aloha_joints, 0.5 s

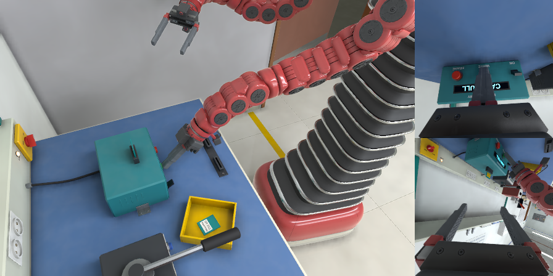R joints 15 8 1 24 68 -28 -65, 672 -37 303, 52 80 -29, -86 50 -14, 80. L joints 26 8 -17 13 -38 -12 10, 730 192 38, 69 13 -71, -19 98 0, 0. Torso joints 844. Camera 714 752 758, -13 -66 -74, -98 19 0
[0.445, 0.141, -0.292, 0.222, -0.656, -0.210, 0.171, 0.00, 0.264, 0.147, 0.015, 0.410, 1.192, -0.486, -1.137, 1.00, 0.844]

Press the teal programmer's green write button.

[0.421, 0.086, -0.323, 0.294, -0.621, -0.240, 0.000, 0.00, 0.266, 0.146, 0.015, 0.413, 1.192, -0.487, -1.133, 1.00, 0.843]
